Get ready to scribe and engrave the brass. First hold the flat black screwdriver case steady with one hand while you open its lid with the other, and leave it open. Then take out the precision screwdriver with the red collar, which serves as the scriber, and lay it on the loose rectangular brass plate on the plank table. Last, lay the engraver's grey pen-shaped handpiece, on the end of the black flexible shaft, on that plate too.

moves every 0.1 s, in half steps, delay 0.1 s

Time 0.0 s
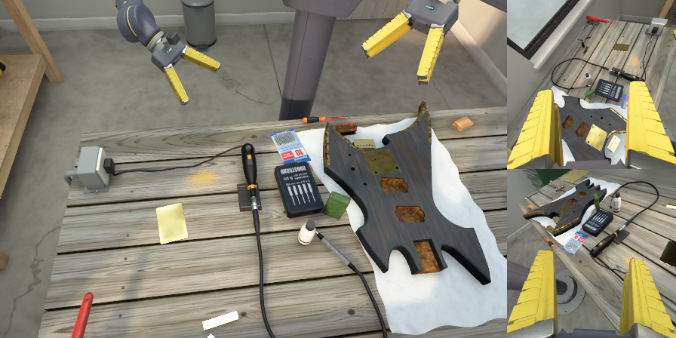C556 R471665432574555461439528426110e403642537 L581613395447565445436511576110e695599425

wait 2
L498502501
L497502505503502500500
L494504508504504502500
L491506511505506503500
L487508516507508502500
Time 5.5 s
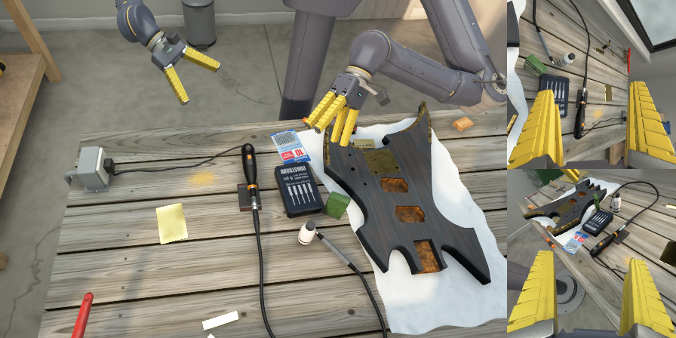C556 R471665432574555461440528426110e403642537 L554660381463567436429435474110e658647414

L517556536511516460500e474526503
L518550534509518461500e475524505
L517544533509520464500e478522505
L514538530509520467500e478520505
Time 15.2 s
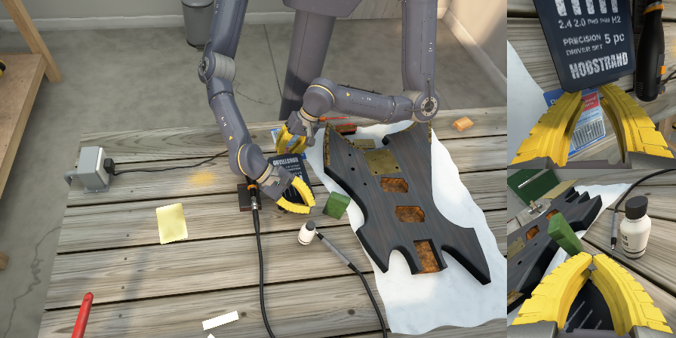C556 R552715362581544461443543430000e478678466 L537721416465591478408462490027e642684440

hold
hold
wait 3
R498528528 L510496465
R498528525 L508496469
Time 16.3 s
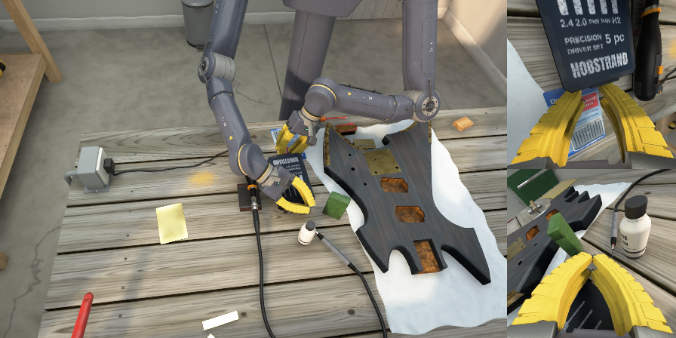C556 R552715362581545462443544431000e478678466 L538721416463590476409460489027e643685442

R501508504 L494500508499498493488
R501506502 L491502511503498485483
R502506499 L491508508506496476500
L493510504510494471497e435496482
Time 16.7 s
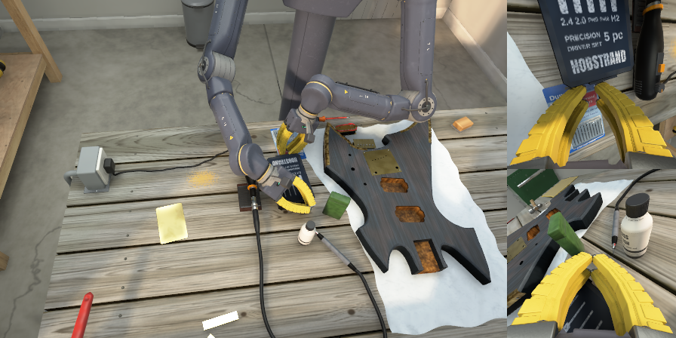C556 R552715362581546463443545432000e478677465 L537721418471593476406467487010e636685440

L493510501511494470500
R501504502 L492508499511494470500
L493506495510494471500
L495506494508494475500
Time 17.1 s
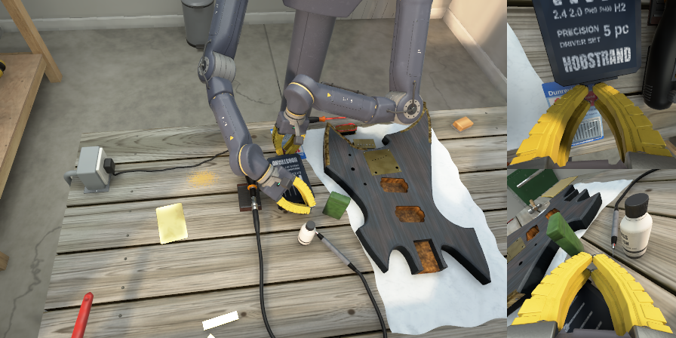C556 R552715362581546462442545432000e478677465 L535723418492598483402489481006e622682434

L498504491504496483500
L499502490499498490500
L504498489493498495500
L502492490487500498500
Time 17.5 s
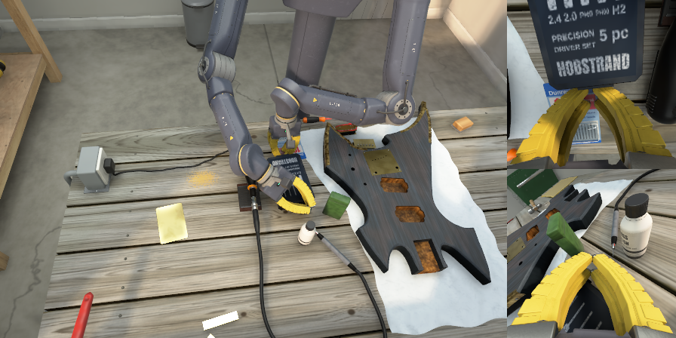C556 R552715362581546462443545432000e478677465 L535724416503599485402500478006e617680432

L502488487478500495500
L502488487471500493500
L504488486468500493500e491506508
L504486486465500493500
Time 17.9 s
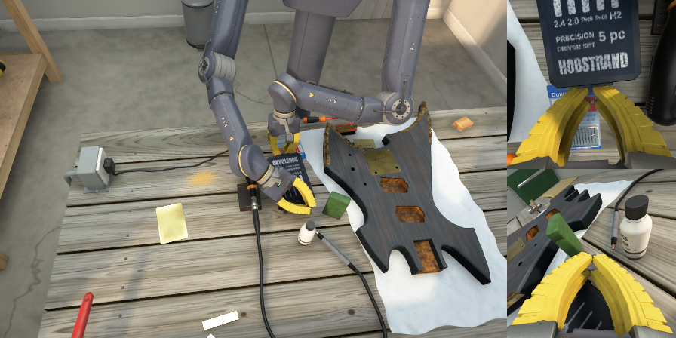C556 R552715361581546463443545431000e479677465 L535722415507595469402500478006e615680432

L504488486462500493500
L503488485461500491500
L504488483461500491500
L504488483462500493500
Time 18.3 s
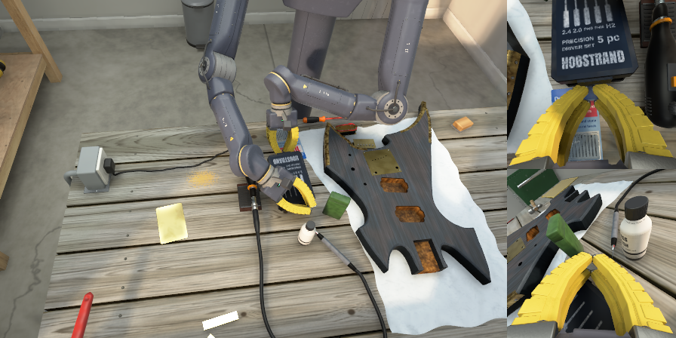C556 R552715361581545463443545431000e479677465 L535719413512583446402500479006e612683435

L506490485466500494500
L506496485472498495500
L504500486481498495508
L502502487487500498500
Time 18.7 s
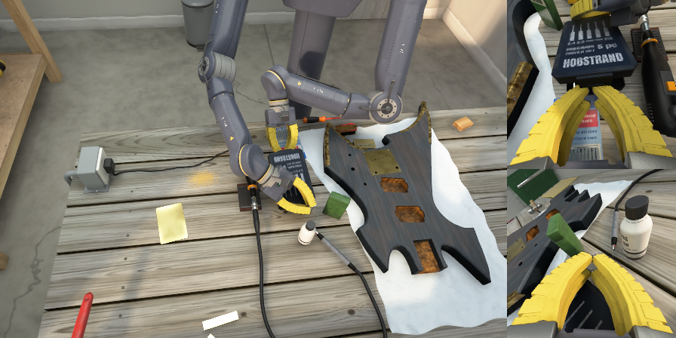C556 R552715361581546463443545431000e478677465 L536718411516568429402500478006e611684437

L502502487
L502504487497500500500
L504504489
hold
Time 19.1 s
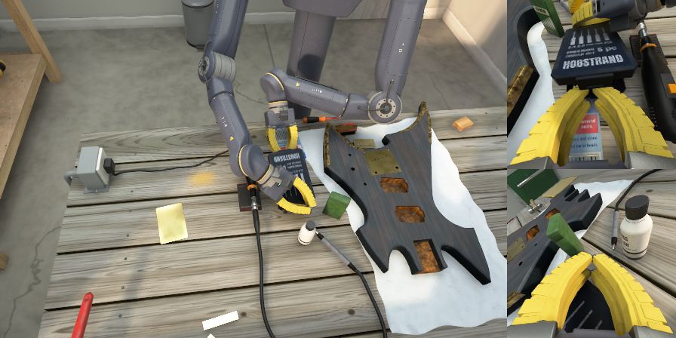C556 R552715361581546463443545431000e479677465 L536718410516565425402500479006e611683436

L504502492500498500500
hold
hold
R500500503
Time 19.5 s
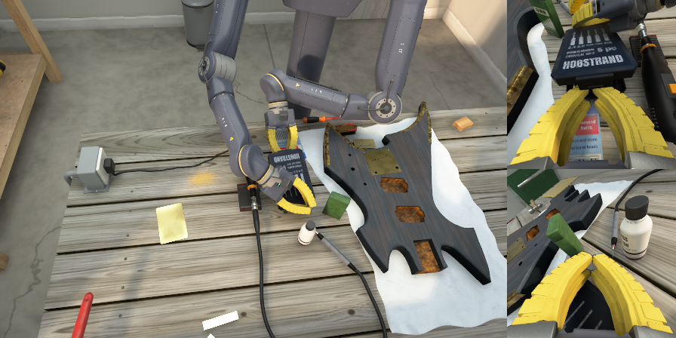C556 R552715361581546463443545431000e479677465 L536718410516564425402500479006e611683436

R497496500 L504500492
R489488499
R475480498
R453472500
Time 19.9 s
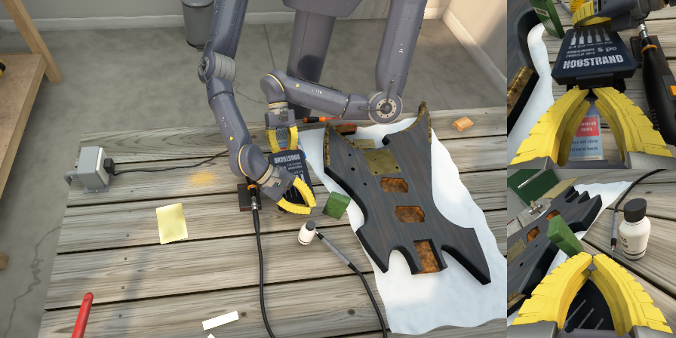C556 R551713361581546463443545431000e476676465 L536718409517564425402500478006e611683435

R436470504
R418470514 L500498497501502502500
R407474523498500501500 L499492496500504503500
R409478532496500508500 L499484493500506506500
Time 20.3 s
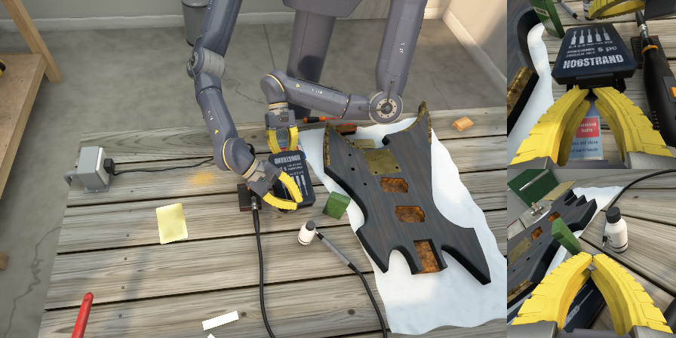C556 R539708362581546462442545432000e468674467 L536718408516564425402500479006e611682435

R423484542493498514500e431496545 L501480492499508508500
R437488553490498519500 L500474487498512510500
R448494562488500526500 L500470484498514513500
R455496567485500531500 L499468483498514513500e527448448
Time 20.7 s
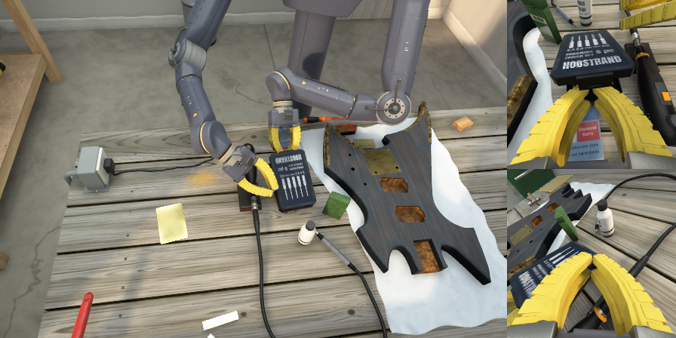C556 R520704372575553459438534429000e448673480 L536713406506564423401493486006e616675426

R461498569484498534500 L500468484498514513500
R467502570485498531500 L500468484498514513500
R477504569486498527500 L500468484498514513500
R496512566491498521500 L500470484499514511500
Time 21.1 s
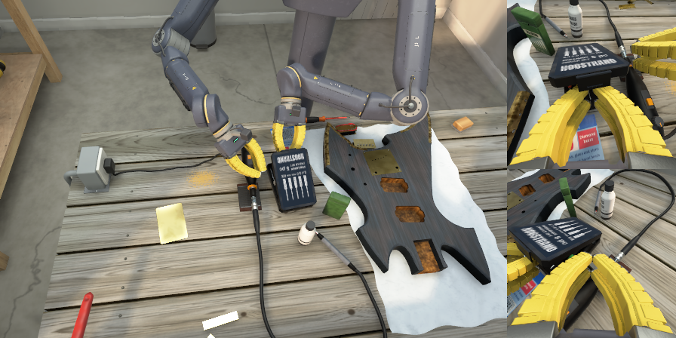C556 R512704386561563452433510427000e435671492 L536706403492562422401483497006e622665418

R514520564494500515500 L498476488499512508500
R535528557496500508500 L499482490498508507500
R548534551 L499488496500504506500
R554536536 L500494497500502503500
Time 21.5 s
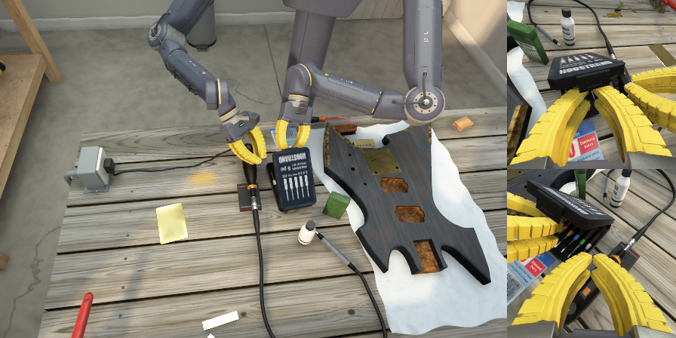C556 R515707398555567450432500426000e434674499 L536702401483561422403478504006e626660414

R551534520 L500496497
R541530505 L500494494
R530526498 L502488487502500499500
R517520496 L506476476500500497500
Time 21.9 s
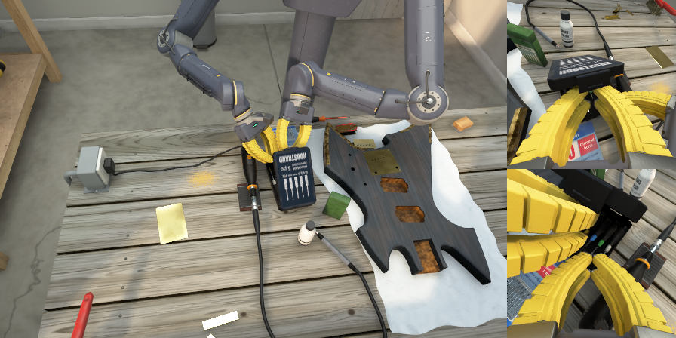C556 R526715403555567450432500426000e441681501 L536701400482560422403477505006e627658413

R509514498 L510466465502500496500
R502508499 L512460456500500494500e512454474
L513458447500500494500
R500506500 L514460439502500493500
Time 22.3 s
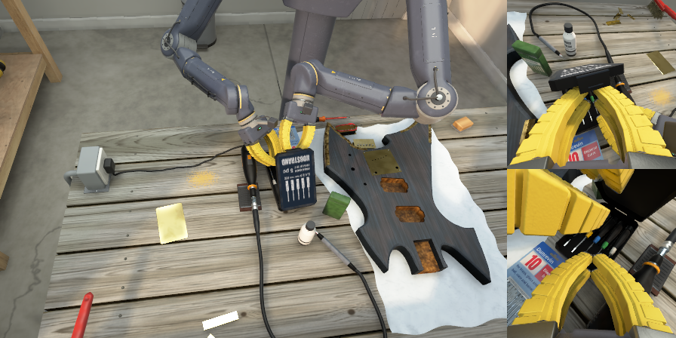C556 R528717403555567450433500426000e442682501 L538693392484561423402480505006e630649408

L515464437502500493500
L515470437500500494500
R500506500 L515476437500500494500
L514482442502500496500
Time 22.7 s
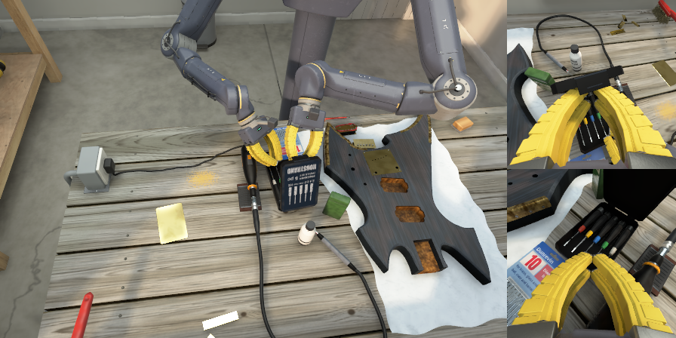C556 R528717403555567450433500426000e442682501 L542686379487563423401484505006e634639404

L512486446
L511492451502500499500
L509494455
L509498464
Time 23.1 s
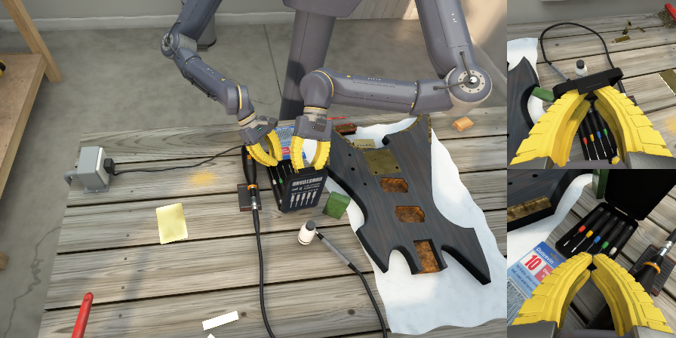C556 R528717403555567450433500426000e442682500 L544684369488564424401486504006e636635403

L507498471
L505498481
L502500490
hold
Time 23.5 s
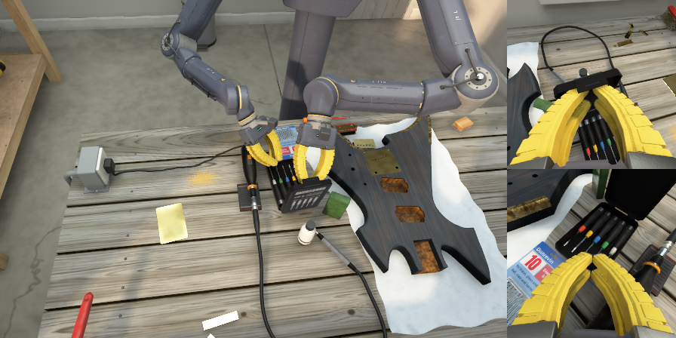C556 R528717403555567450433500426000e442682500 L545684362488564424401486504006e638633402

hold
L500500500
hold
hold
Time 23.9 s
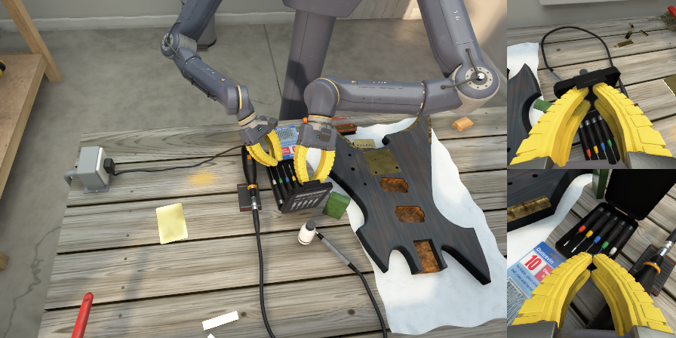C556 R528717403555567450433500426000e442682500 L546684362488564424401486504006e638633402

hold
hold
hold
L498500504502496499500
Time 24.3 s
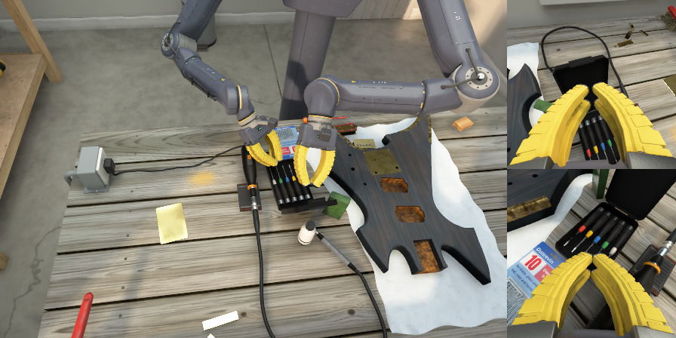C556 R528717403555567450433500426000e442682500 L546683362488564424401486504006e638633402

L499500508504492499500
L500502518512486498500
L502502524517482499500
L500500531520476499500e465492493
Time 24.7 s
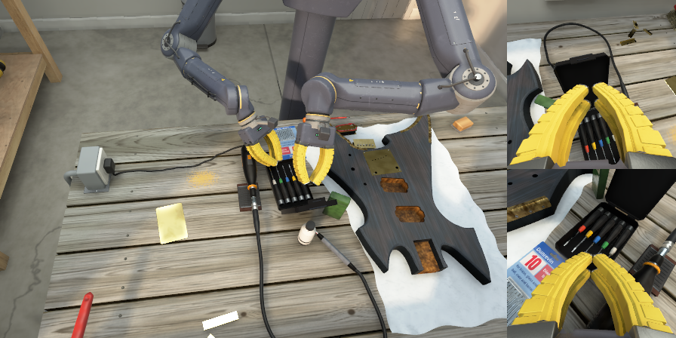C556 R528717403555567450433500426000e442682501 L546684365493568427401487497006e634633402

L500500534523472499500
L500502537524470498500
L499502540527470498500
L499500540526470497500
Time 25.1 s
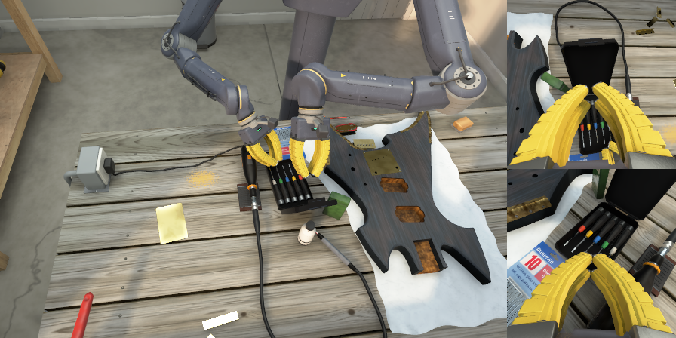C556 R528717403555567450433500426000e442682501 L546684372507579439404489475006e626631400

L500500537524470498510
L501504536523470499507
L503504531523468502516
L502508527518468503500
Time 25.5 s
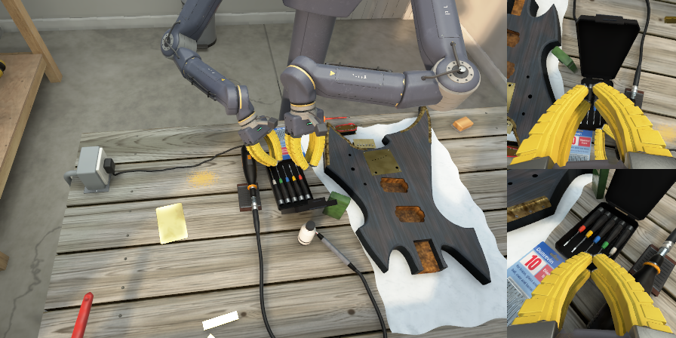C556 R528717403555567450433500426000e442682501 L546684380519588456411496454008e620625398

L503512519514466504518
L506518513511464507500
L508518509508464509509
L506520508506464510500
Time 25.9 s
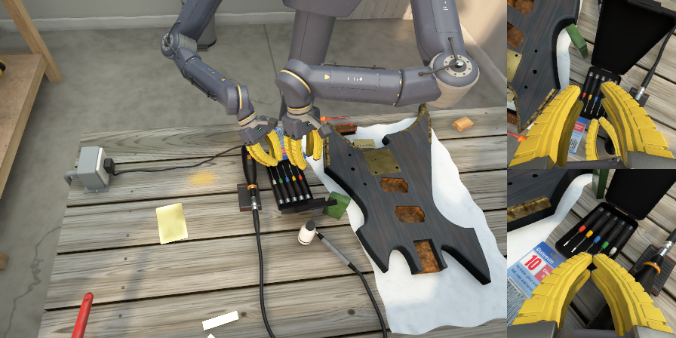C556 R528717403555567450433500426000e443682501 L546687384524592469424498435033e618623398

L506520508506464510509
L506520508506464508500e507512502
L508520506505464509509
L506520508505464509500
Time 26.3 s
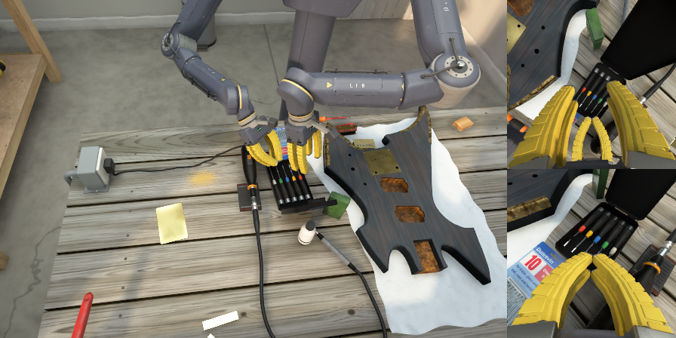C556 R528717403555567450433500426000e442682501 L548691386524595481446496416056e620625398

L508520506505464509509
L505520506505464509500
L505520506506464510509
L506520508506464510500
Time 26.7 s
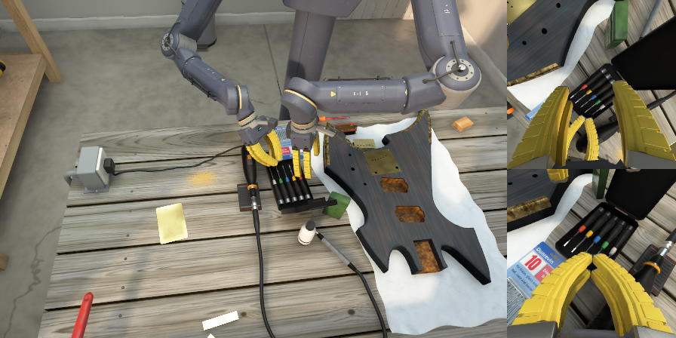C556 R528717403555567450433500426000e442682501 L549695387522597490471497404075e622626399

L506520508505462509510
L506520508505462509500
L505520506505464509504
L507522505505466509500
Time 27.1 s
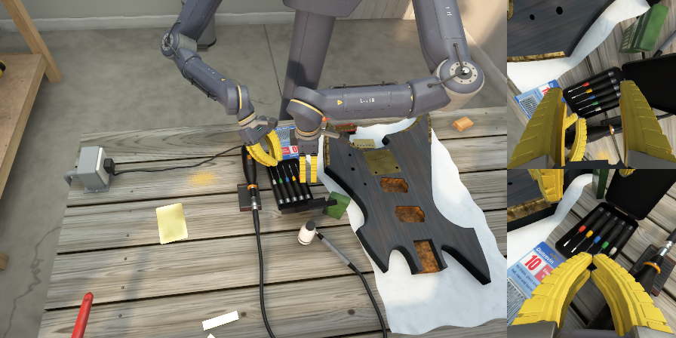C556 R528717403555567450433500426000e442682501 L551700389516599499498499400092e626629400

L508522504505468509500
L507528499504474507500e522528510
L508532494502482506500
L510540487503490503500
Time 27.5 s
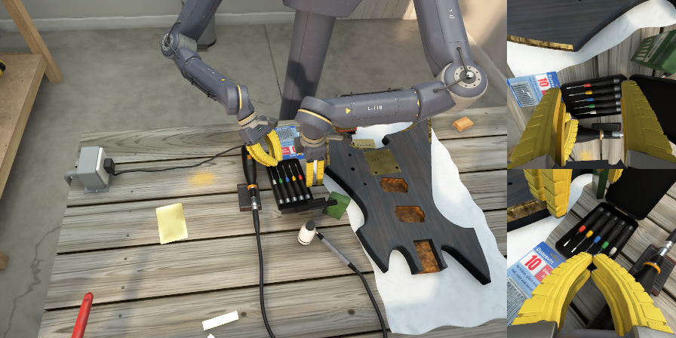C556 R528717403555567450433500426000e442682501 L552705389510599505519503402093e630634402

L511542483
L510540481
L508534485
L507524489
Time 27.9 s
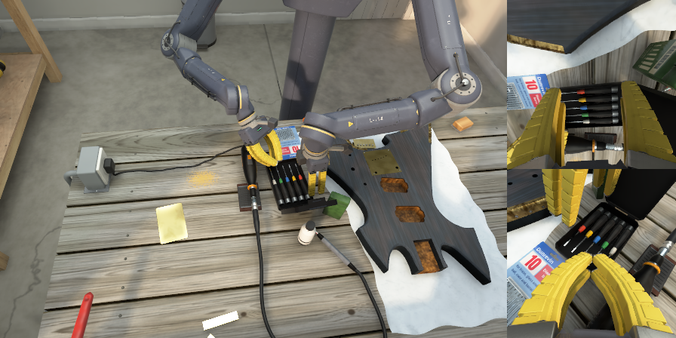C556 R528717403555567450433500426000e442682501 L554712386509599506522504403093e631638403

L503514495
L500506497
hold
hold
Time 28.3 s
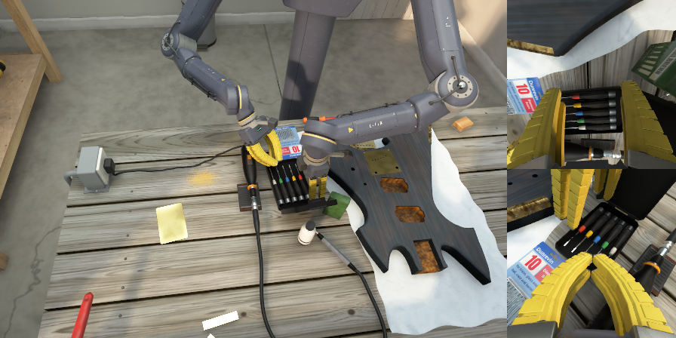C556 R528717403555567450433500426000e442682501 L555716385509599506522504403093e631640404

hold
L502502499
L502504499
L500510500
L498514501
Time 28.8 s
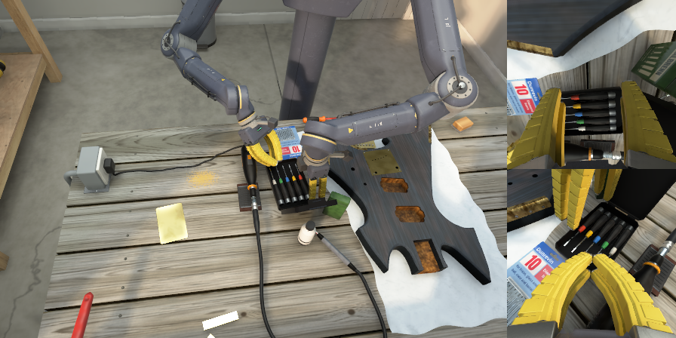C556 R528717403555567450433500426000e442682501 L555717384509599506522504402093e631641404

L500516500
L500518500
L500516503
L498514504503500500500
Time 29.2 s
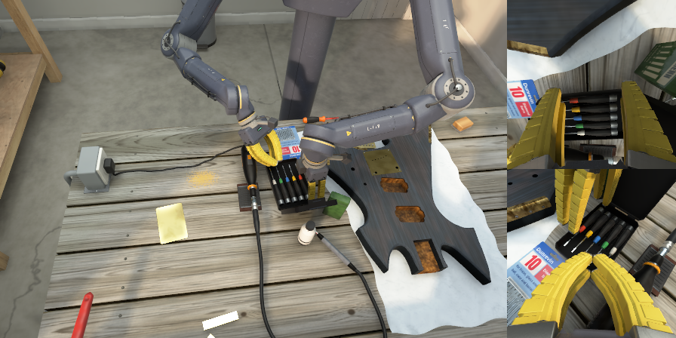C556 R528717403555567450433500426000e443682500 L555720385509599506522504403093e630643405

L500512506506500500500
L499508508507500502500
L498510513507500502500
L497510515
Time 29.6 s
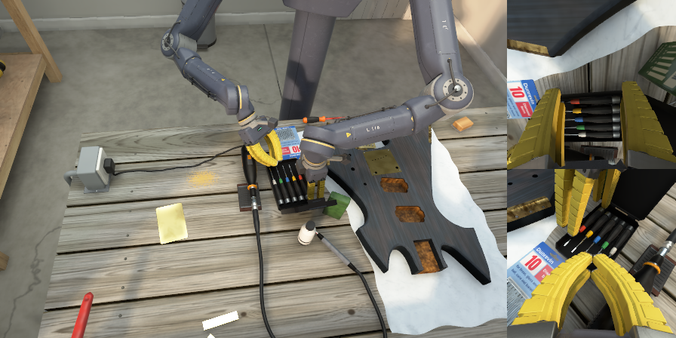C556 R528717403555567450432500426000e443682501 L554721386508599508522506403095e630644406

L497510515507500499500
L498506513
L498500510
L498498510
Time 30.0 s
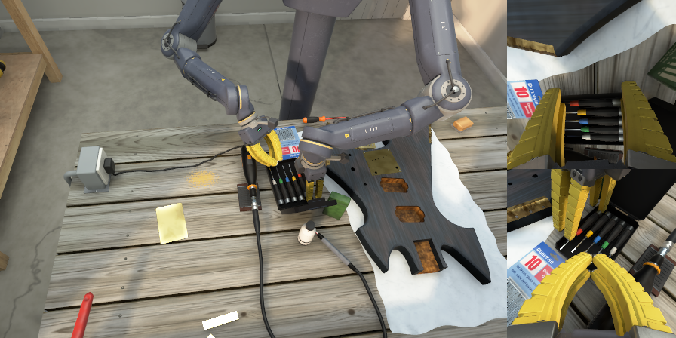C556 R528717403555567450432500426000e443682501 L554722388508599511523508403093e630644406

L498496507
L498494507
L500490506
L498488504
